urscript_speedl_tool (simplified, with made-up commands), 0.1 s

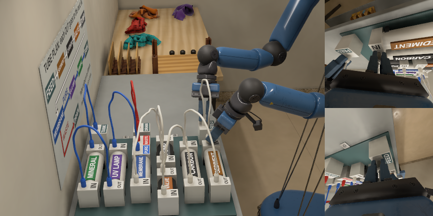R 128 753 1297, -8 86 -50, 99 0 -17, 13. L 141 749 1165, -47 86 22, -42 0 -91, 13. Base. Camera 848, -1 48 88, 100 3 0

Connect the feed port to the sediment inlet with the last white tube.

right: speedl(in_tool([0.002, 0.012, 0.009, 0.22, 0.04, 0.38]), a=5)
right: rq_move(255)
left: speedl(in_tool([0.002, 0.011, 0.003, 0.17, 0.02, 0.46]), a=5)
left: rq_move(254)
set_base([0.000, 0.000, 0.00])
